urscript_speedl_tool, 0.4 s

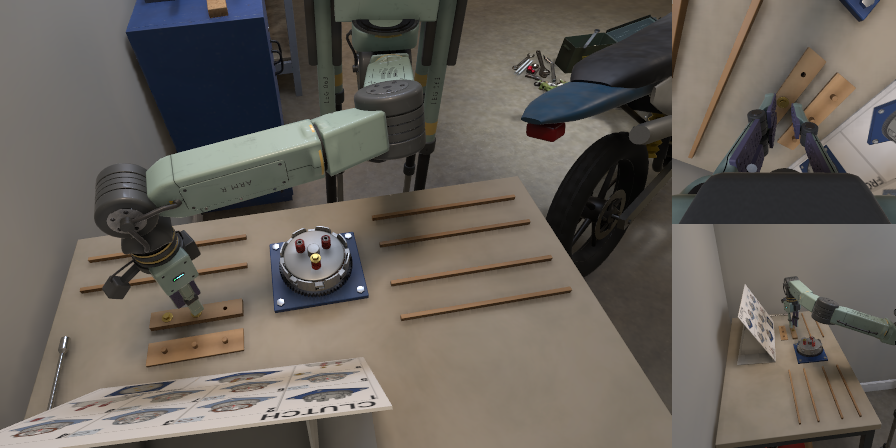R -266 604 342, 0 100 1, 69 0 -73, 19. Base. Camera 661, -3 77 64, 100 4 0

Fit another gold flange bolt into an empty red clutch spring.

speedl(in_tool([-0.004, 0.000, 0.026, 0.00, 0.00, 0.13]), a=5)
rq_move(214)
set_base([0.000, 0.000, 0.000])
